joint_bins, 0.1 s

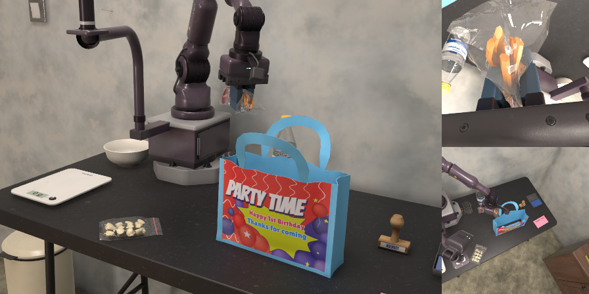R joints 33 21 -10 98 3 71 -6, 286 -251 290, -12 9 -99, -62 -79 0, 12. Camera 762 -1182 504, -47 83 -29, 87 50 2

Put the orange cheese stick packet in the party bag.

129 143 132 102 124 139 109 28
